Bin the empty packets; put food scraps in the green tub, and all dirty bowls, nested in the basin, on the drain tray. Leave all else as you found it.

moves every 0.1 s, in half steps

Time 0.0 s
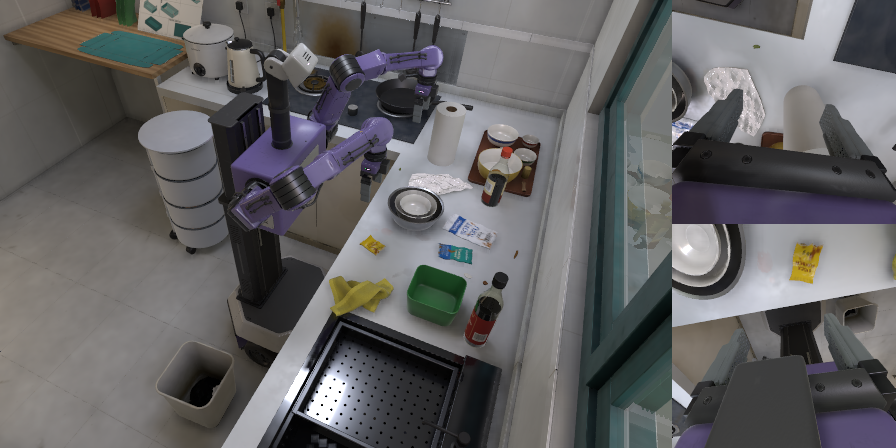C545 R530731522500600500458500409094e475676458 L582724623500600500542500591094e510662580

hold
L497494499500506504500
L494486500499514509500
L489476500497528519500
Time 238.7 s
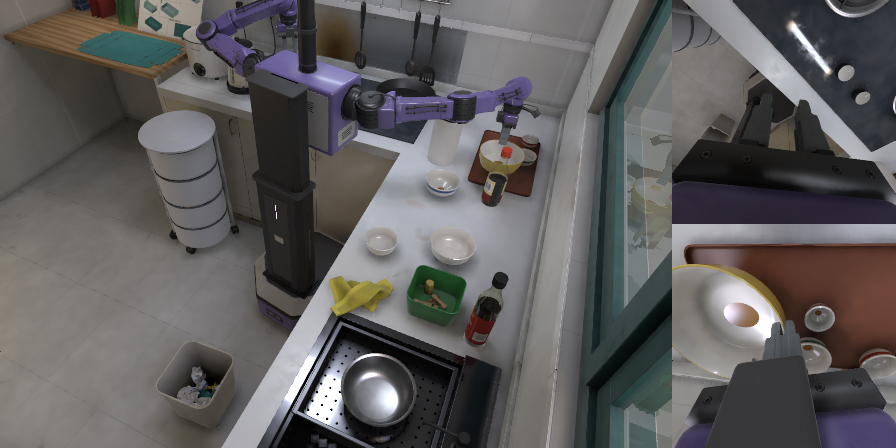C545 R666752622497599486522514597003e603687577 L454708713500600500598500517030e377684700

R465398520498470501500
R458386525498462501500
R453384528498458501500
R446386532498452501500
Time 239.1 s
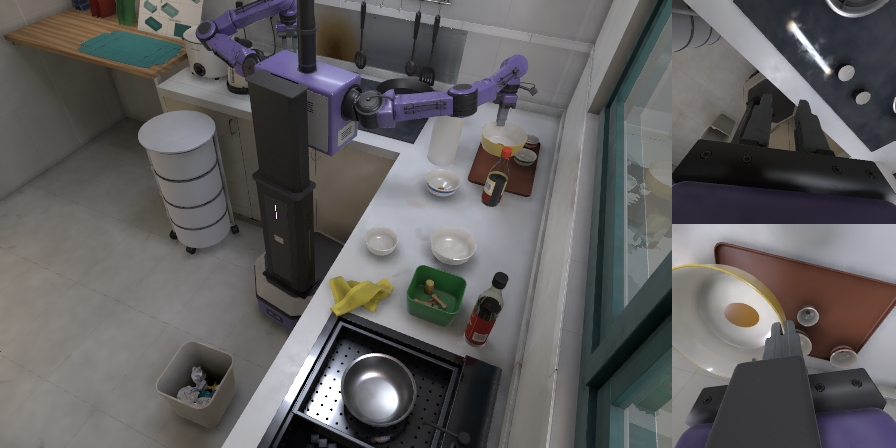C545 R661735625500599485504515599003e602679573 L454708713500600500598500517030e377683700

R441392535498446501500
R438400538499442503500
R434408539501440502500
R433418542501440502500e491472499
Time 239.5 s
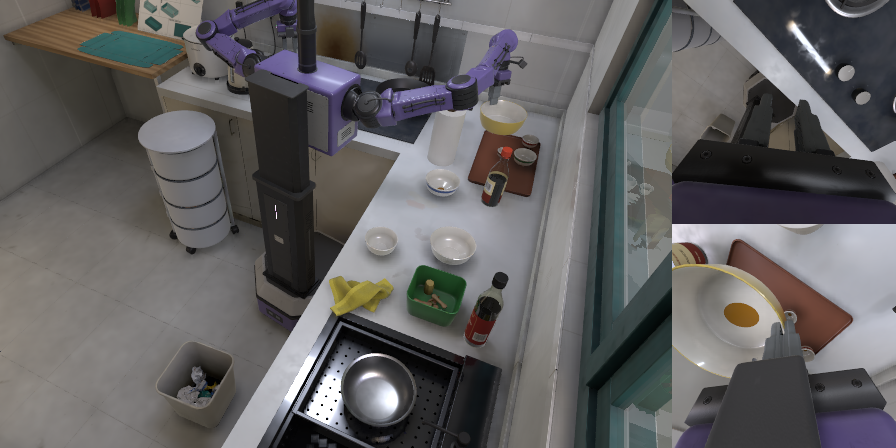C545 R648714633505599486465515593003e599671571 L454708713500600500598500517030e377683700

R431428543500438500500e489470500
R433440542498438501500e489470504
R433446542498438501500e490470506
R433454542498440501500
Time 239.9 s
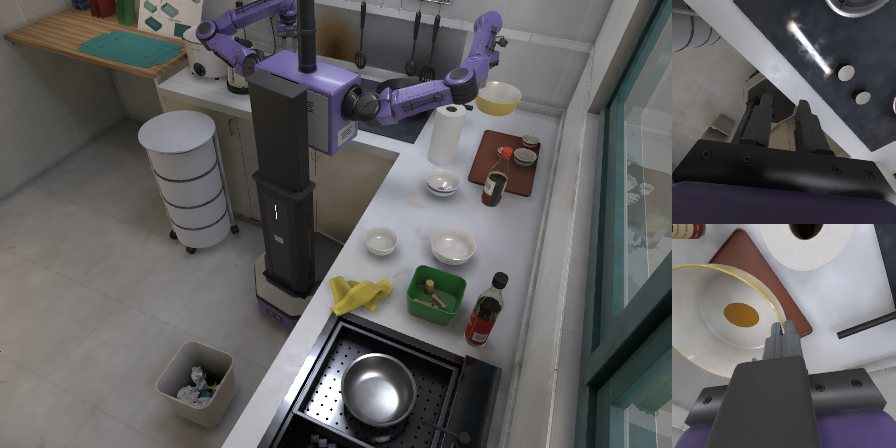C545 R637703639510599489436515575003e598666571 L454708713500600500598500517030e377683700

R433460542500440500500
R433470542500440500500
R437478541500442500500
R444488533500452500500
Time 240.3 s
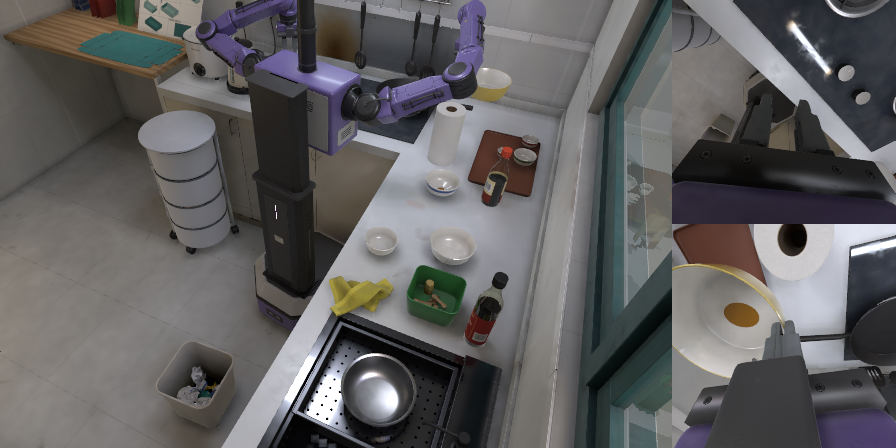C545 R624696648513599494410515541003e596662573 L454708713500600500598500517030e377683700

R458496525500464500500
R477500513500480500500
hold
hold
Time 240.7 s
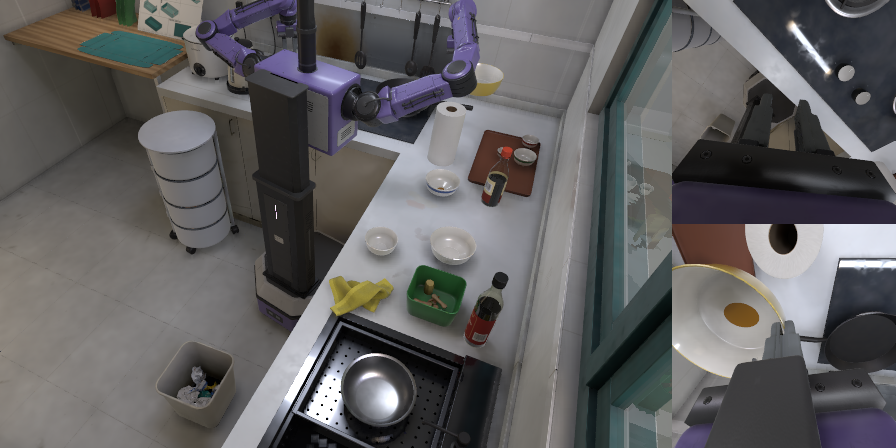C545 R618695652514599496404515525003e596662574 L454708713500600500598500517030e377683700

hold
hold
hold
B500500496
B500500489
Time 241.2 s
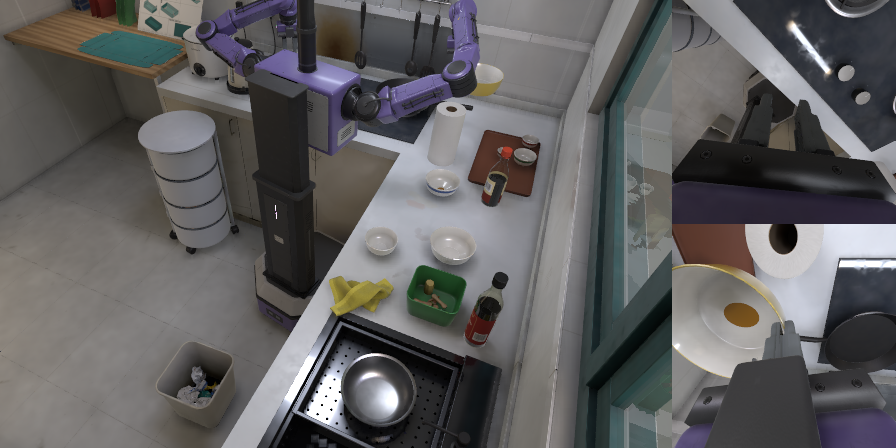C545 R618695651514599496404515525003e596662573 L454708713500600500598500517030e377683700

B500500479
R501500497 B500500470
B500500461
L502500499 B500500454
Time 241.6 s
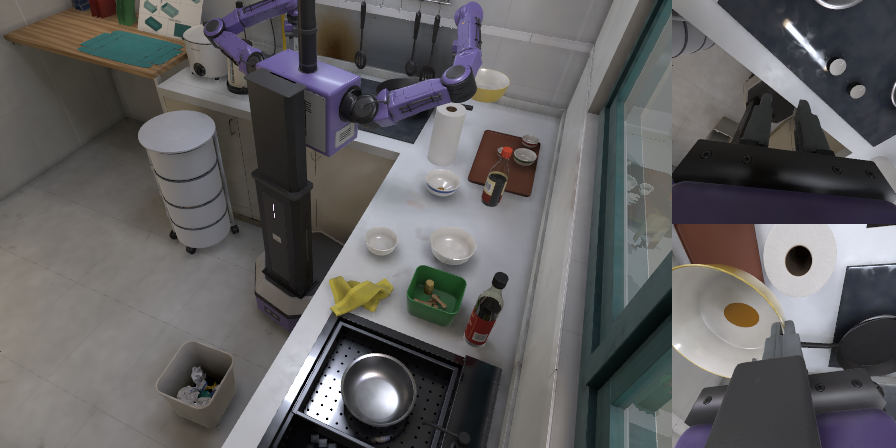C545 R621696642514599495406515532003e593662563 L462708714500600500599500511030e385683707

L502500499 B500500447
R499498498 B500500440
B500500434
B500500429
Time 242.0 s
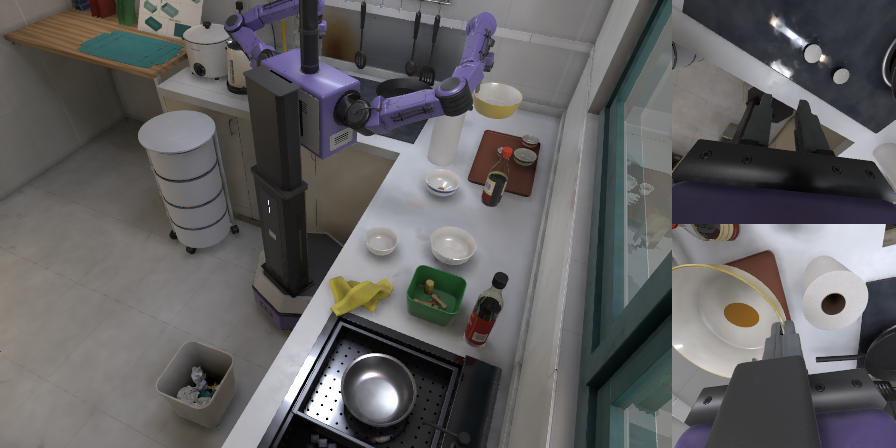C545 R626695617513599493413515546003e585662543 L480708714500600500600500495030e405683720

B500500424
R499498498 L502498499 B500500420
B500500417
B500500416
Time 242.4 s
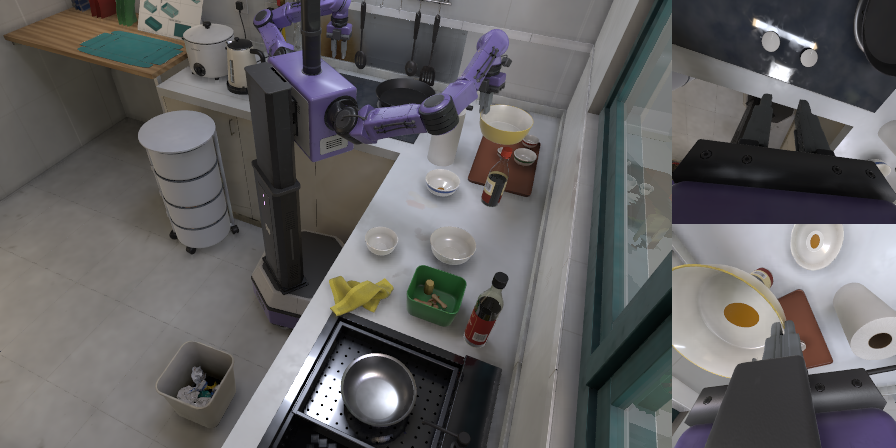C545 R625695582511599490425515565003e569662518 L505708709500600500596500473030e434683732

R499500498 B500500414
B500500414
B500500414
B500500416
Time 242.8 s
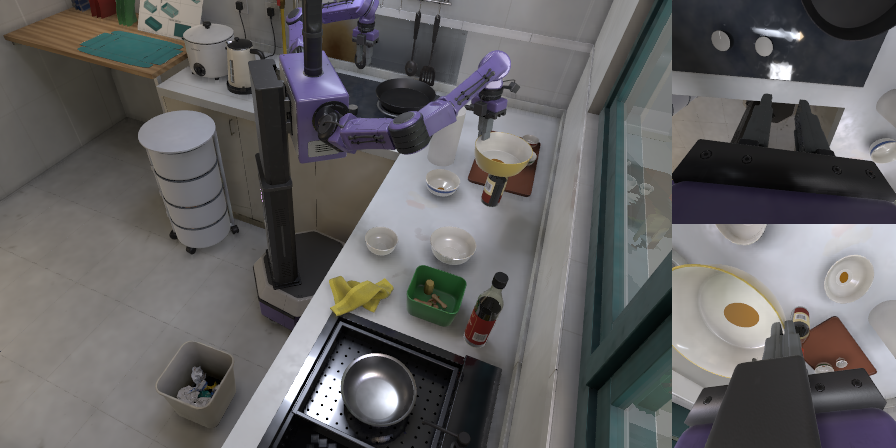C545 R614696539508599488446515583003e545662496 L534708695500600500585500447030e467683737

B500500419
L498500501 B500500422
B500500427
B500500431
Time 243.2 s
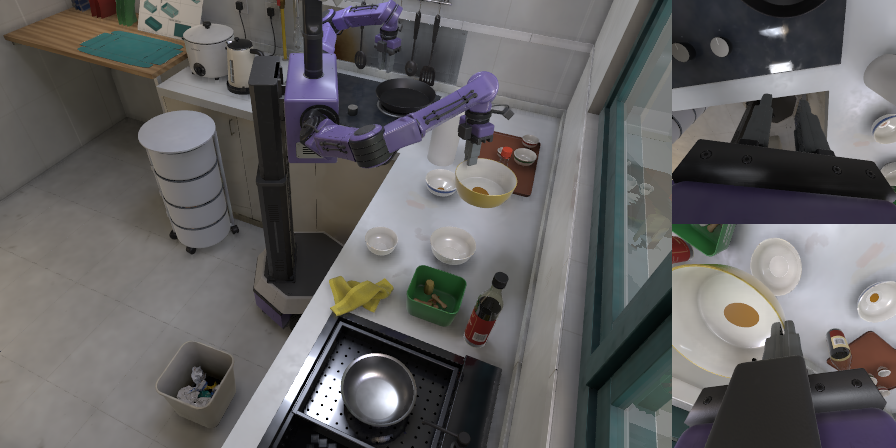C545 R596696508505599486466515593003e519662482 L554708678500600500570500429030e498683734

B500500438
B500500444
R501498502 B500500451
L499500503 B500500458
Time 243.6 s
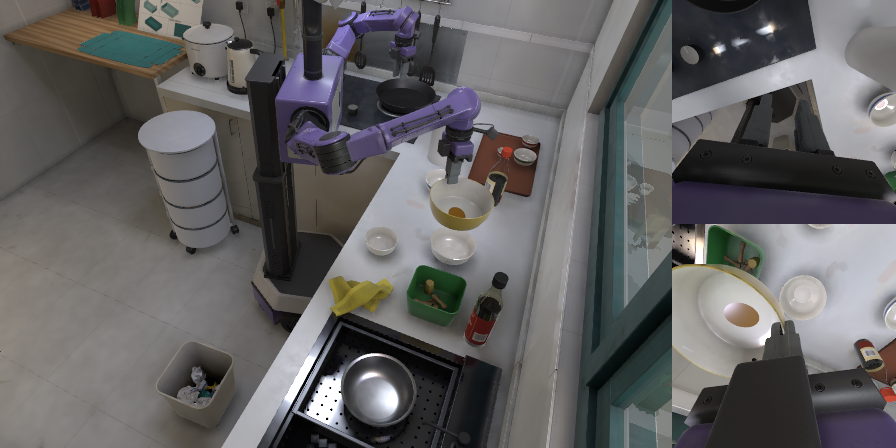C545 R579696488502599486482515597003e499662475 L565708663500600500558500418030e520683727

B500500466
R501498502 B500500475
L499500503 B500500484
R501498504 B500500493
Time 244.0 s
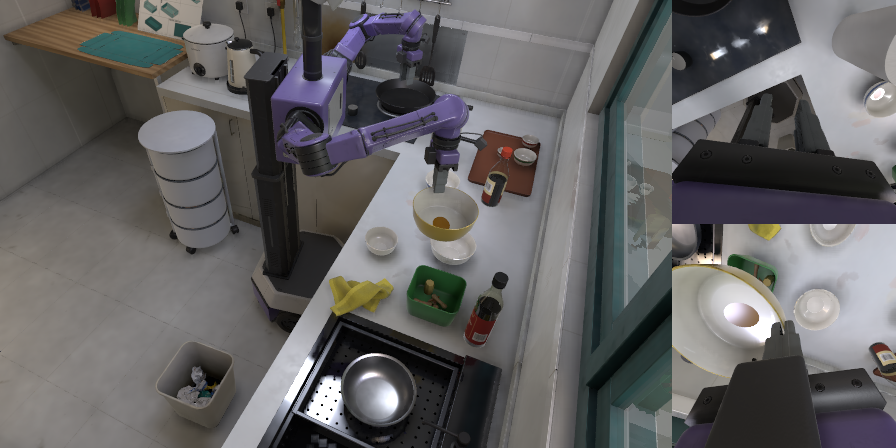C545 R569696480501599486490515598003e489662473 L570708655500600500551500414030e530683723

hold
hold
hold
L498500501
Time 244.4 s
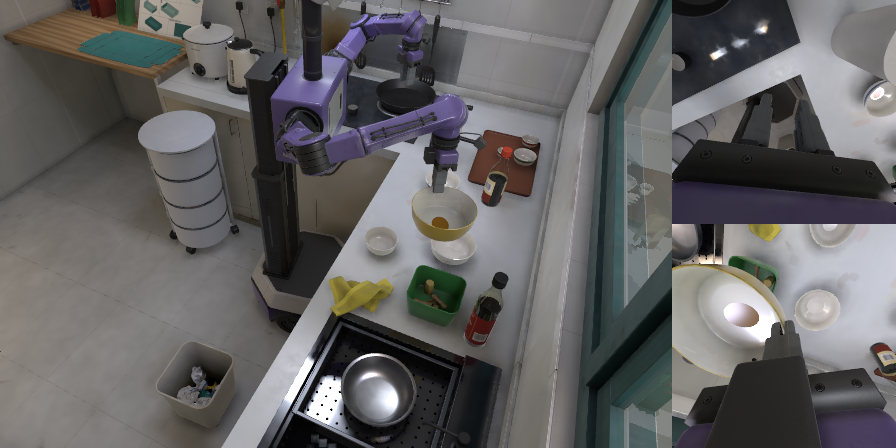C545 R569695480501599485490515598003e489662473 L570708655500600500551500414030e530683723

hold
hold
hold
R491514482
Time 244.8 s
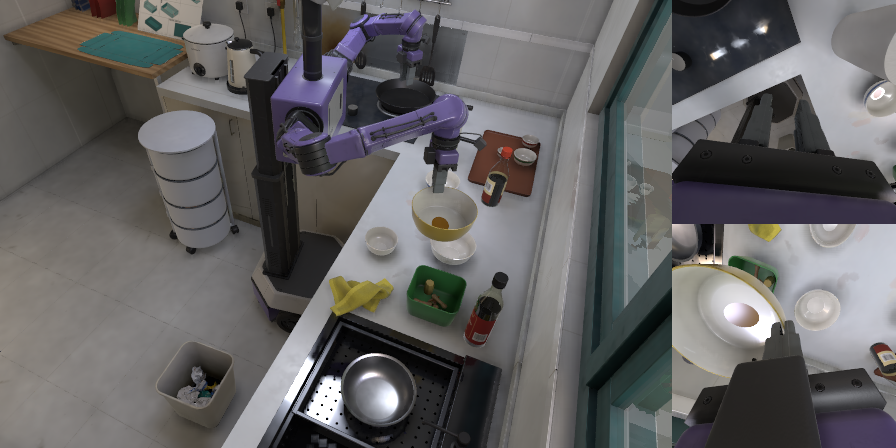C545 R569695480501599485490515598003e489662473 L570708655500600500551500414030e530683723

R481530463500502500500
R468552435500504500500
R460566417500506500500
R456576406500508500500
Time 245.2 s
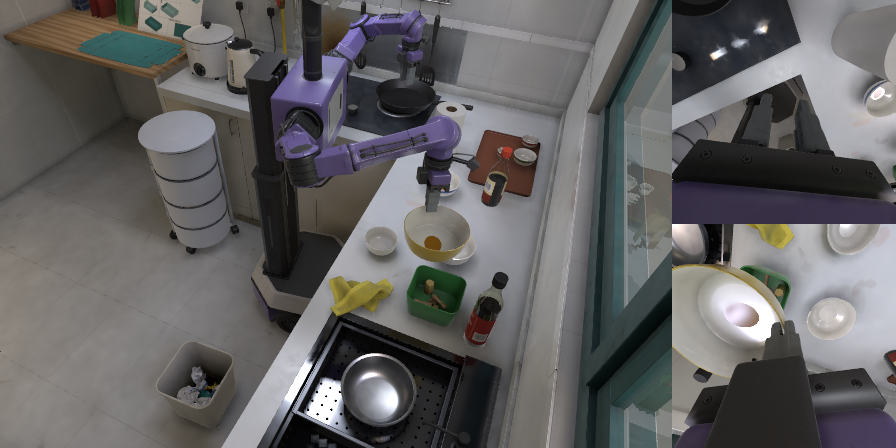C545 R564705468501599486493514599003e483668470 L570708655500600500551500414030e530683723

R453576405503508501500
R454576406503506501500
R454576406500506500500
R454578406500506500500
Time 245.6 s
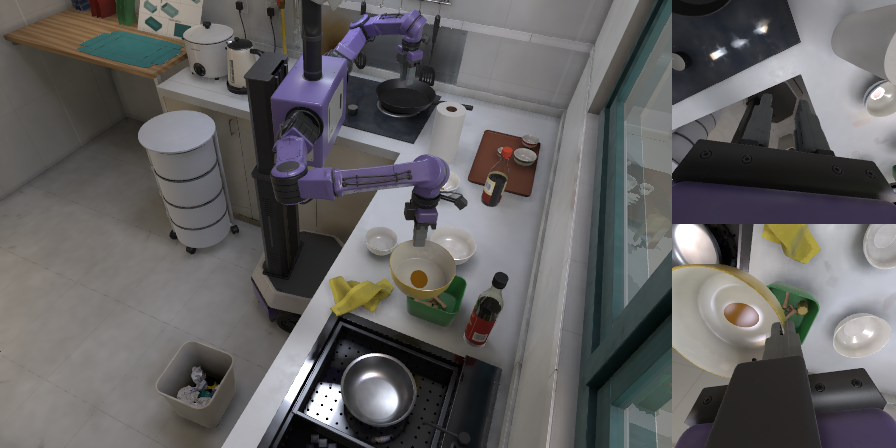C545 R555720450500599488497512599003e473678466 L570708655500600500551500414030e530684723

R453576405500506500500
R453576405500506500500
R454576406500506500500
R454576406500508500500
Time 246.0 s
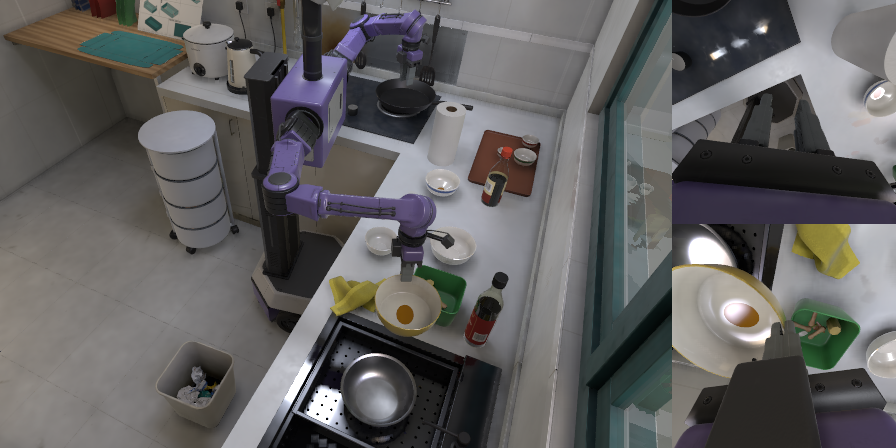C545 R548733435500599489500511599003e467686465 L570708655500600500551500414030e530684723

R456576406500508500500
R455576404500506500500
R456576406500506500500
R456574406500506500500
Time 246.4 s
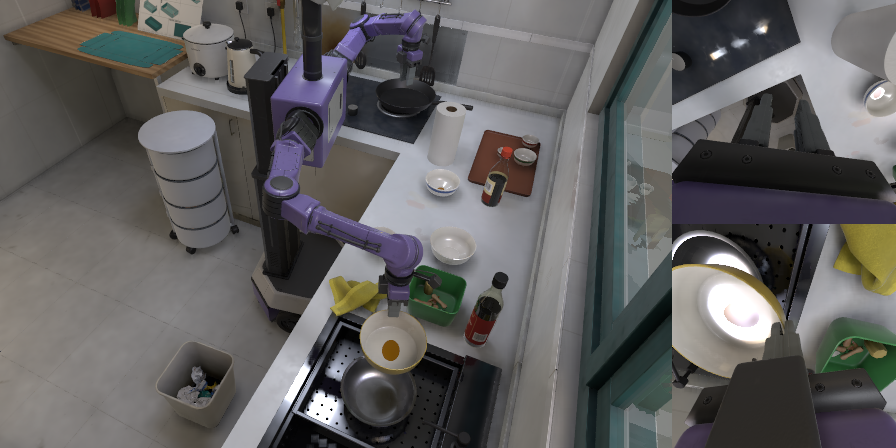C545 R538749415499600490505510599003e467688464 L570708655500600500551500414030e530684723

R457572409500506500500
R465560424498506501500
R472544442
R487522468497502499500
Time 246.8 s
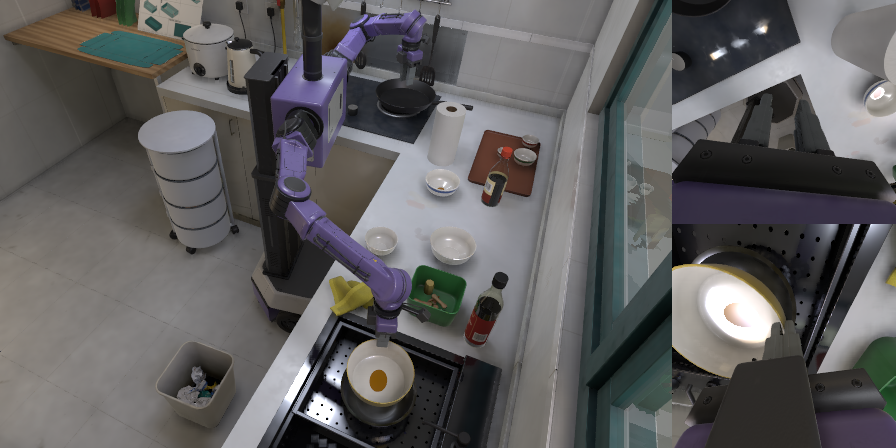C545 R532760402499600491508509599003e472689464 L570708655500600500551500414030e530684723

hold
R502498499
hold
hold
R501516497
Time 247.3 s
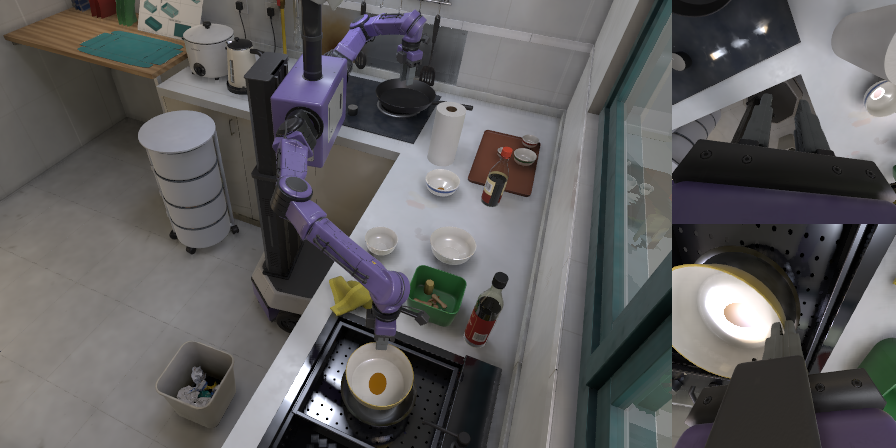C545 R531760401499600490508510599003e473689464 L570708655500600500551500414030e530683723

R501534497
R502550495
R505556496
R503554497
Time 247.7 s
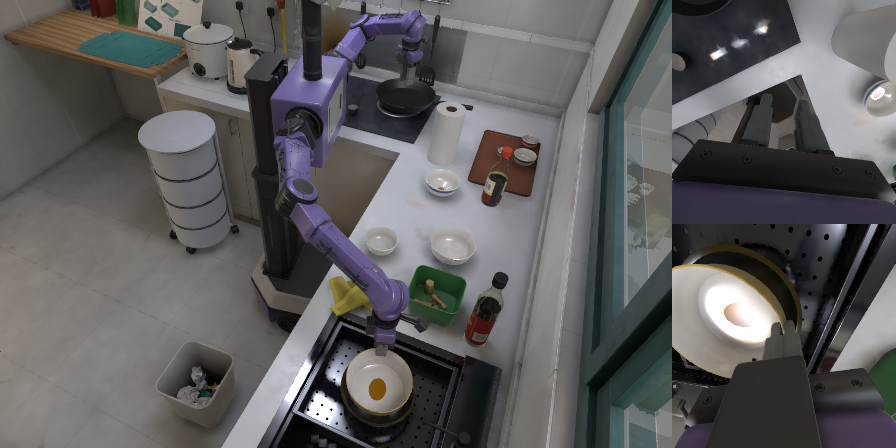C545 R532768400499600491508509599003e477690464 L570708655500600500551500414030e530683723

R501546497
R501536497
R501528497
R500516500
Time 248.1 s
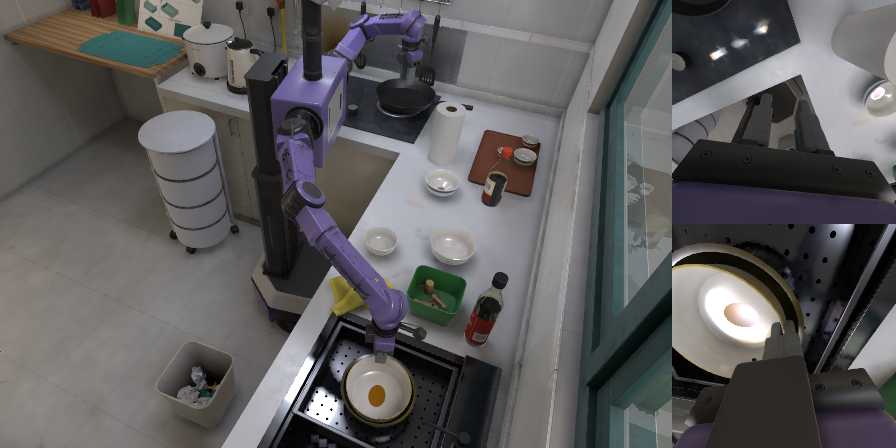C545 R532776400499600490508510599003e481693465 L570708655500600500551500414030e530683723

R498506501500500500510
R500500500
hold
hold
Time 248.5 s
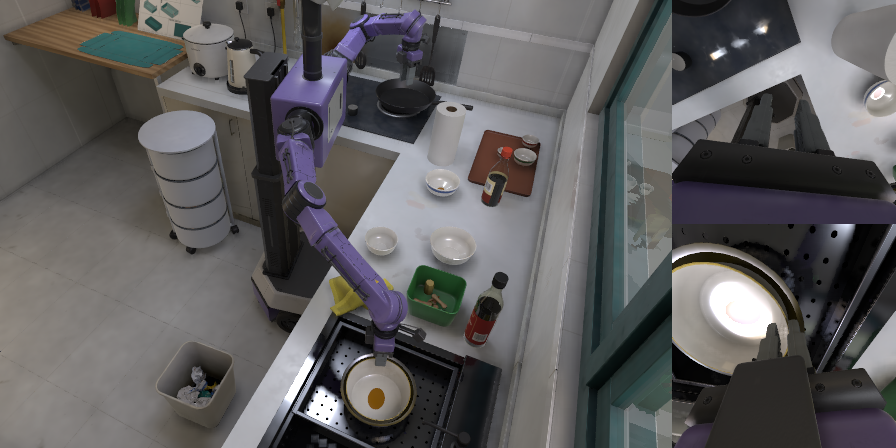C545 R532777400499600490508510599013e481693465 L570708655500600500551500414030e530683723

hold
hold
hold
R499476503
R500450506
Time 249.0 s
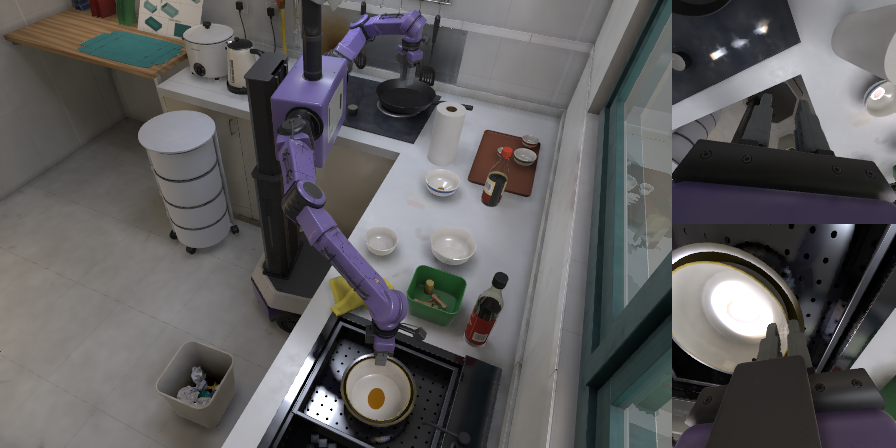C545 R532775400499600490508510599013e481693465 L570708655500600500551500414030e530683723

R508422514502502499500
R514408525
R529394540506502500500
R541388555509502501500
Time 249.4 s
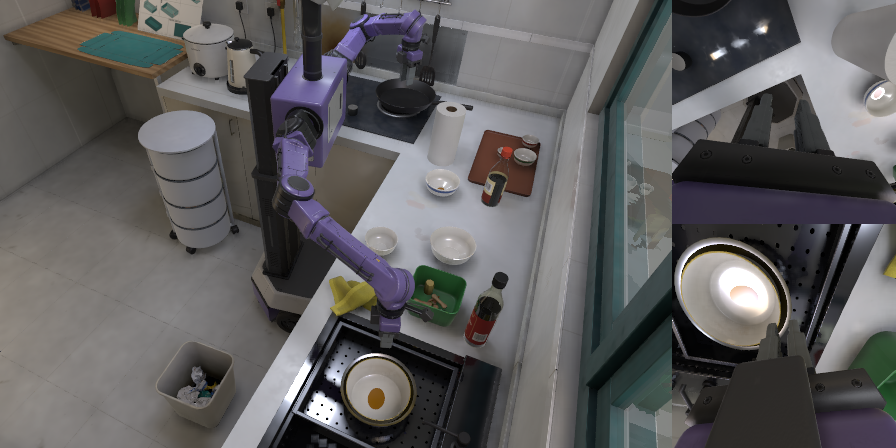C545 R535760404500600492509508599013e474688464 L570708655500600500551500414030e530683723

R554388569511504500500
R560394579513506499503
R568406589514506499500
R574420598517506500500
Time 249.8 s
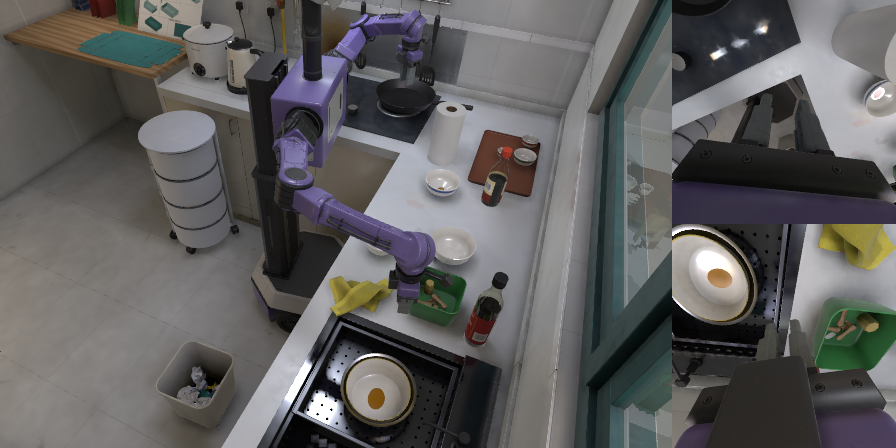C545 R545741418501600499512501599016e475682465 L570708655500600500551500414030e530683723

R581440605517506500500e542476507
R586458612519508499505e547478509
R589478615518508497500e549488509
R589494615518508497500e552488511
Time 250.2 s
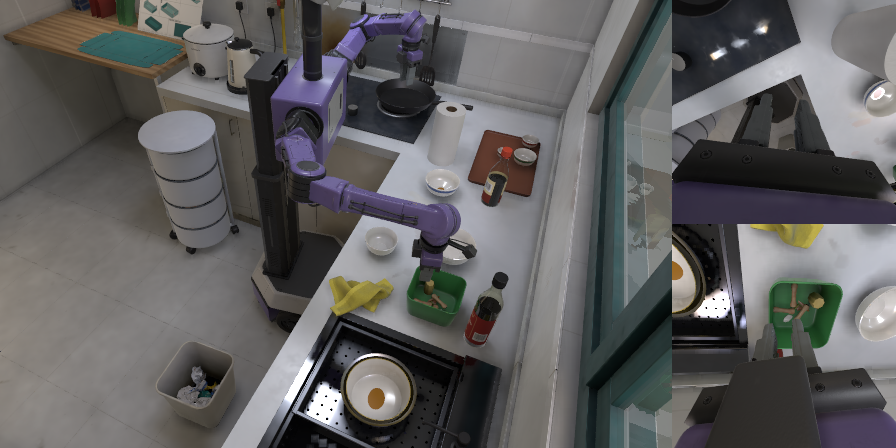C545 R563731440502599511517489598021e483678467 L570708655500600500551500414030e530683723

R589512615518506497500
R589528615518506497500
R587546610517508495500
R581562605517508495500
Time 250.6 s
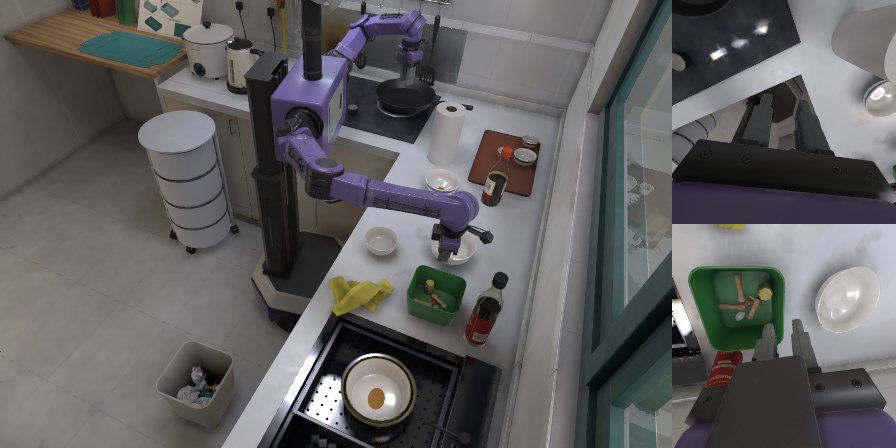C545 R579737461504598521521478595021e494678469 L570708655500600500551500414030e530683723

R573576596515506494500
R566582584513506495500
R551576563511504496500
R535560544509504496500
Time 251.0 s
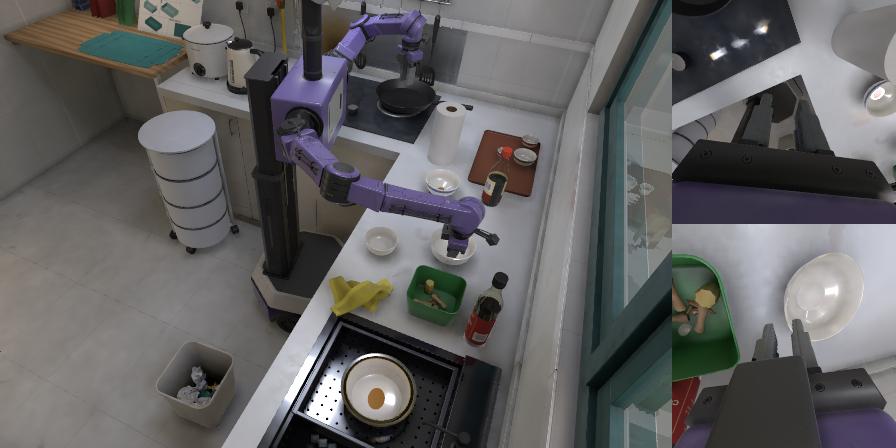C545 R590751475506596529524471593021e504683472 L570708655500600500551500414030e530683723

R520536522
hold
hold
hold
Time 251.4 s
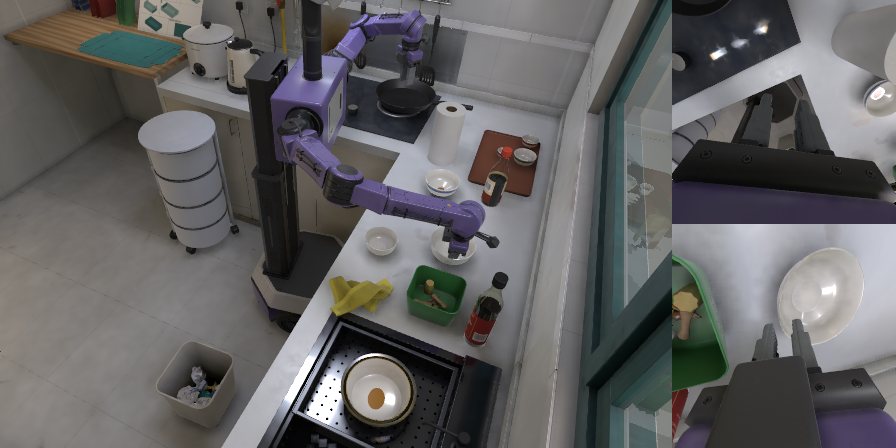C545 R591754477508595530524469592021e506685473 L570708655500600500551500414030e530683723

hold
R501520504
R503536507
R504546509
R504540509
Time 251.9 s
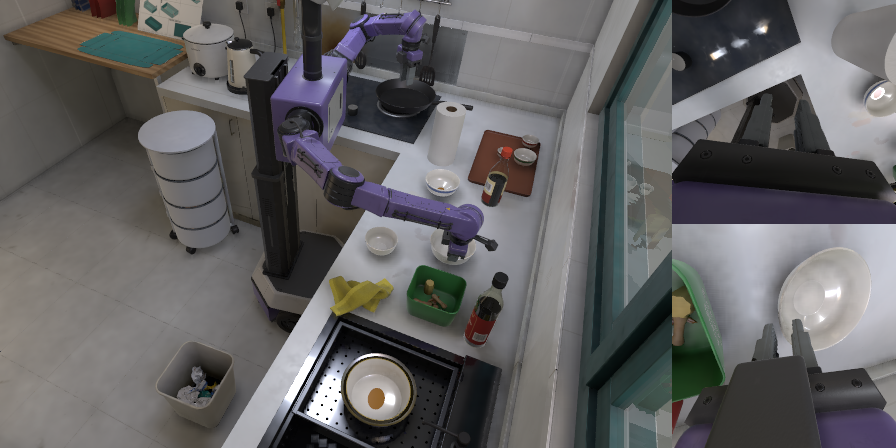C545 R592759478508595530524469592021e507687473 L570708655500600500551500414030e530683723

R504536509
R503530507
R502518506
hold
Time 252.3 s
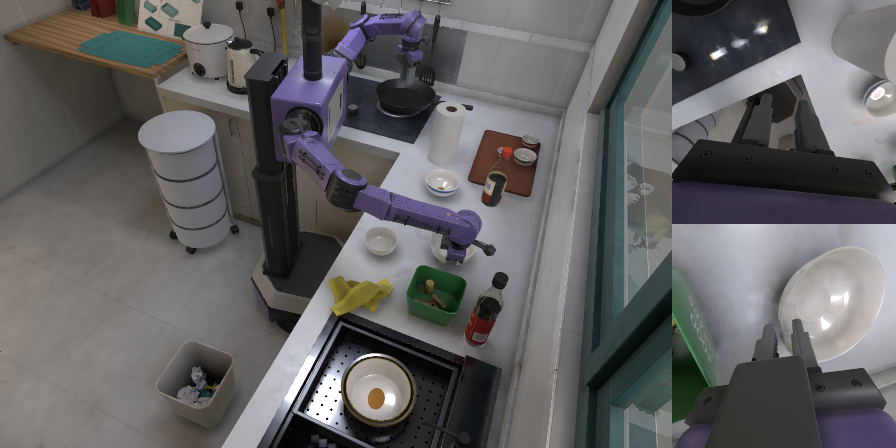C545 R592765480508595530524469592021e508690474 L570708655500600500551500414030e530683723

hold
hold
R498500501500500500479
hold
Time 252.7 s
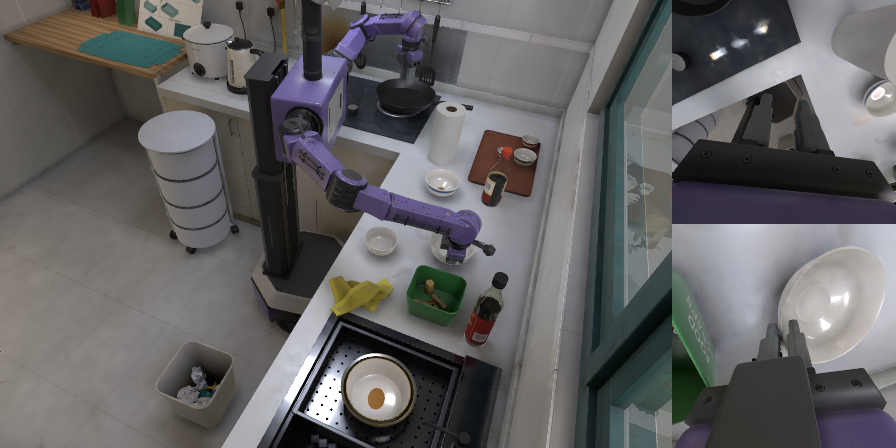C545 R592765480508595530524469592005e508690474 L570708655500600500551500414030e530683723

hold
R500498500
R500490500
R500474500
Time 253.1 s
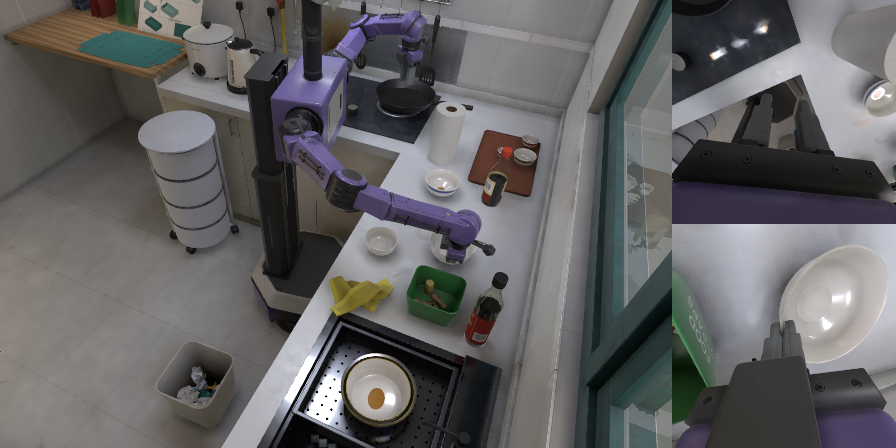C545 R592765480508595530524470592005e508690474 L570708655500600500551500414030e530683723

R500460500
R500454500
R498460501
R500476500
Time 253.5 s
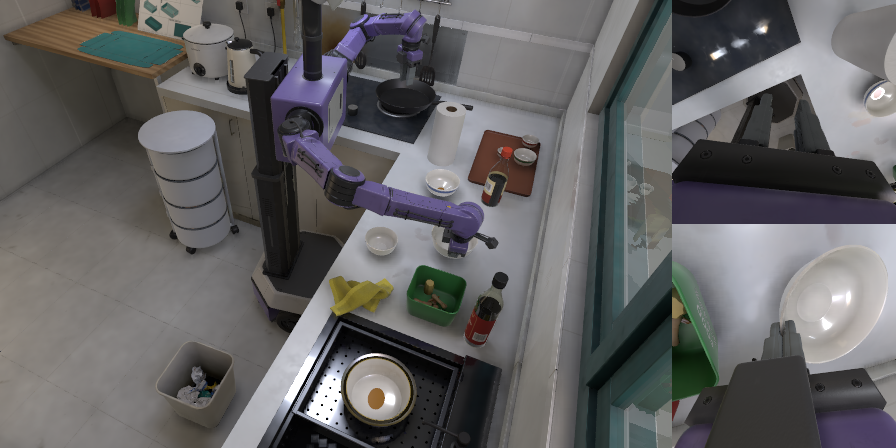C545 R592757480508595529524470592005e507687474 L570708655500600500551500414030e530683723

hold
hold
hold
hold
R488478492502512499500
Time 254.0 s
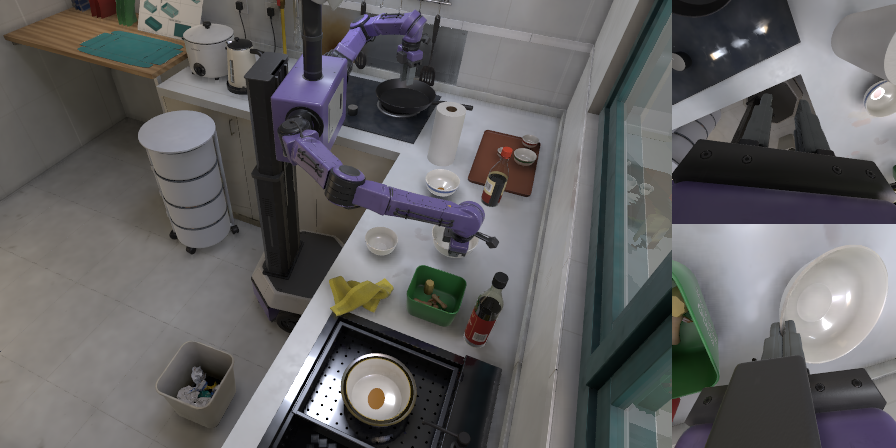C545 R593757480508595529524470592005e507686474 L570708655500600500551500414030e530683723

R477458481502526499500
R460434464502542499500
R447424454500554500500
R442420446500560500500
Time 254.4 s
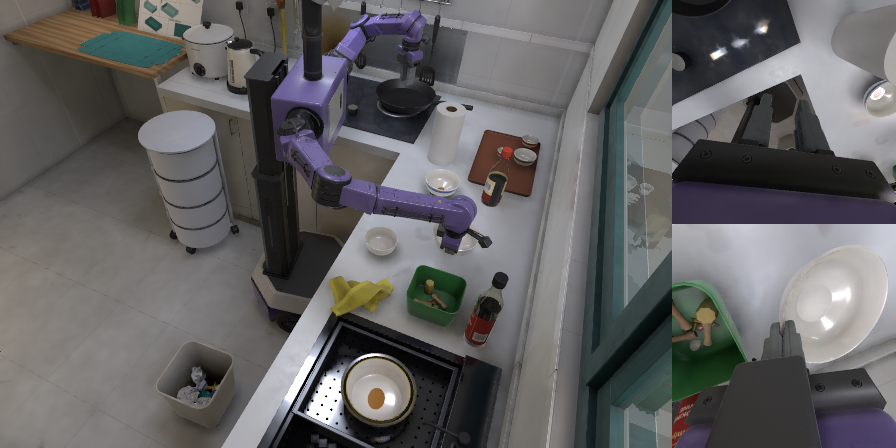C545 R586747474515595527545470584005e496683469 L570708655500600500551500414030e530683723

R440424442501562502500
R439432438501562502500
R435442435501564502500
R434452432501564502500
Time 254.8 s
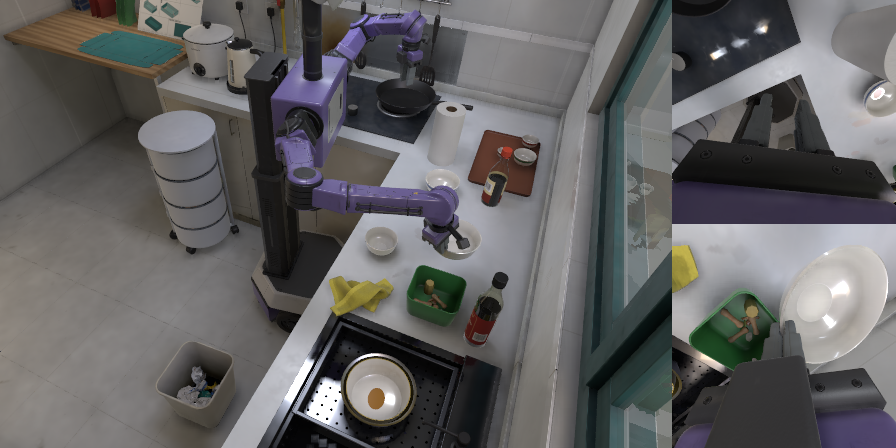C545 R577736464522596519571471564005e479683465 L570708655500600500551500414030e530683723

R432460428501564502500
R433472424501562502500
R431482420500562500500
R432494415500562500500
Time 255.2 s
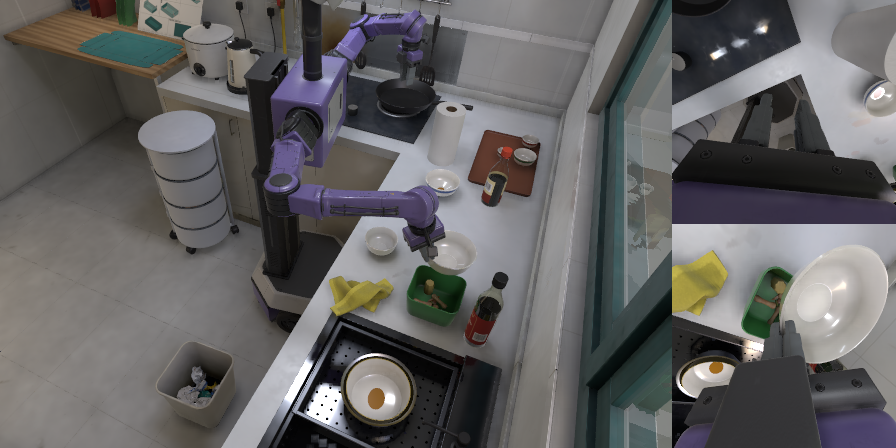C545 R564730451527596509591472530005e467687465 L570708655500600500551500414030e530683723

R431502414500564500500
R431514414501564502500
R433522413501564502500
R434532410501564502500
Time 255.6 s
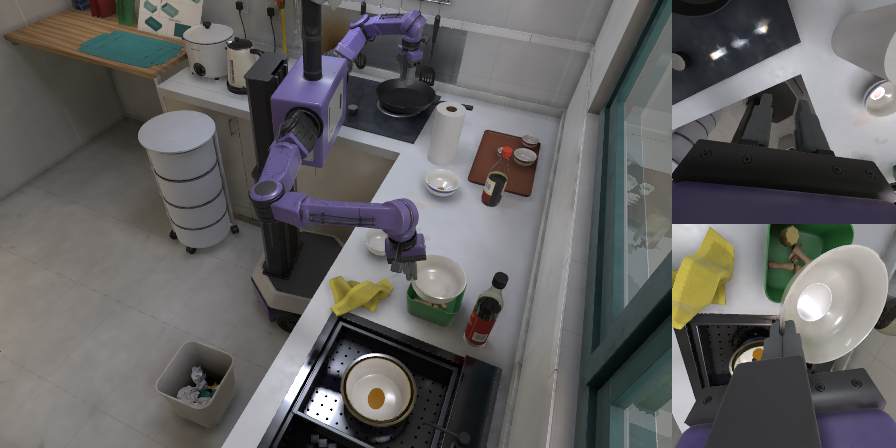C545 R550732433527596497595473486005e458693465 L570708655500600500551500414030e530683723

R434540410500564500500
R435548412500562500500
R435556414500562500500
R438562415501562502500
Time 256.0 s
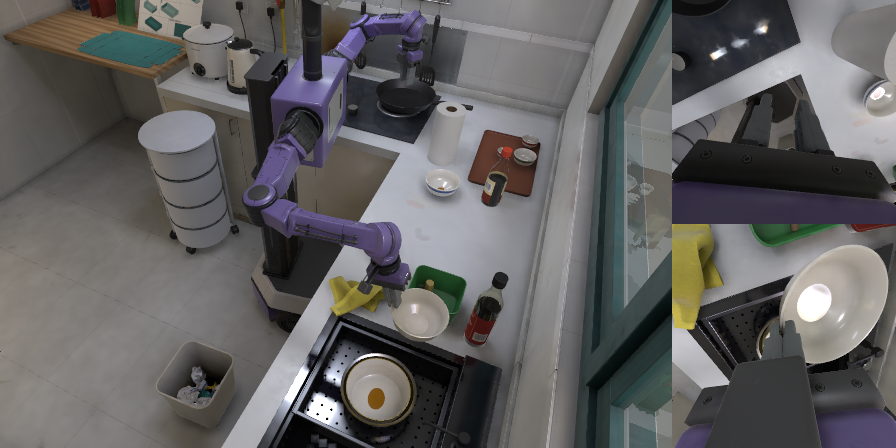C545 R538740417523596487582473450005e454698466 L570708655500600500551500414030e530683723

R439568417499564503500
R439572419498562501500
R442574424498560501500
R451564438500550500500
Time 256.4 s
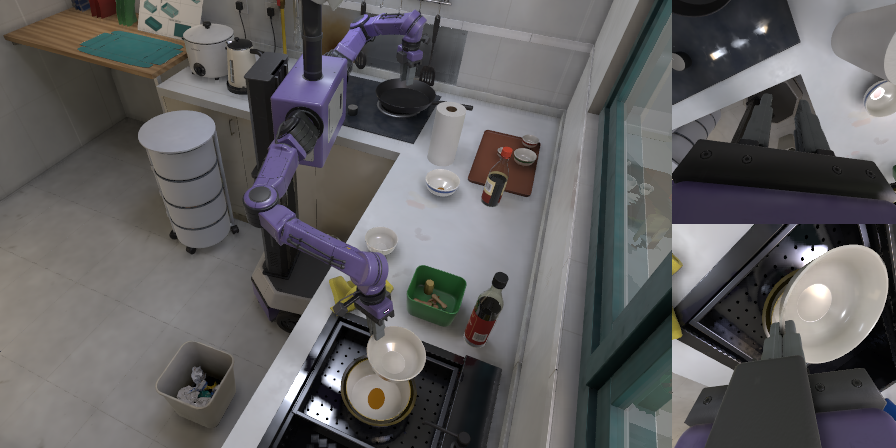C545 R529752404516597480560475424005e454698467 L570708655500600500551500414030e530683723

R464548452498538501500
R479526474497522499500
R491508488
hold
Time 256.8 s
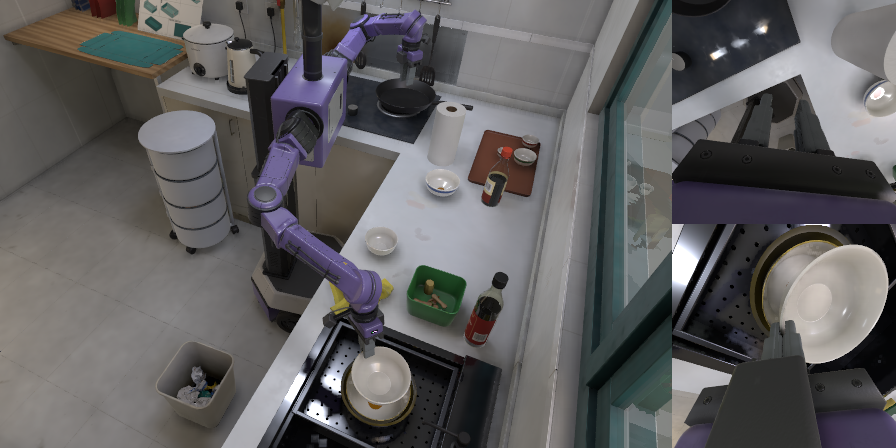C545 R523761396511597478541475412005e456698466 L570708655500600500551500414030e530683723

hold
hold
R501520497
R501544497
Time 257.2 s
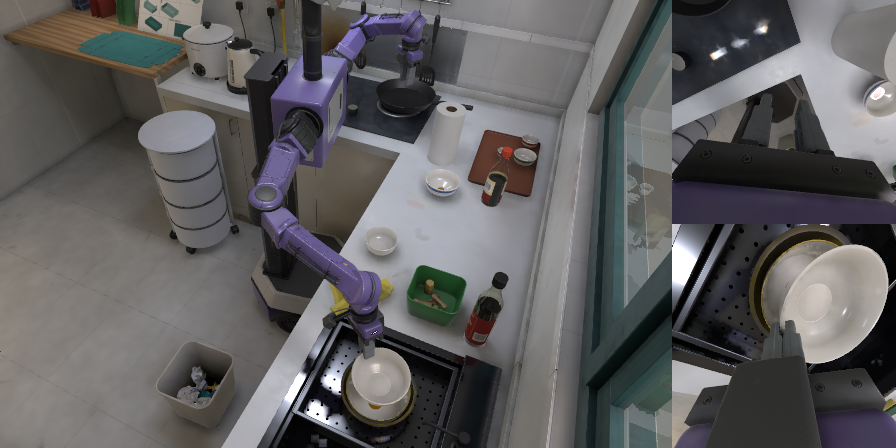C545 R523761396511597477541475413005e456697466 L570708655500600500551500414030e530683723

R500562496
R502564495
R500554496
R502540499
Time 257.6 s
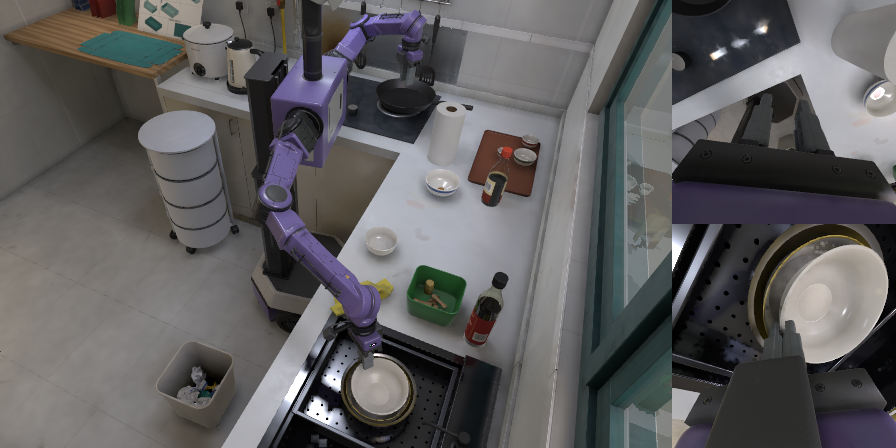C545 R523774395511597477541475413005e460695465 L570708655500600500551500414030e530683723

R500520500
R500508500498500501510
R500500500498500501508
hold
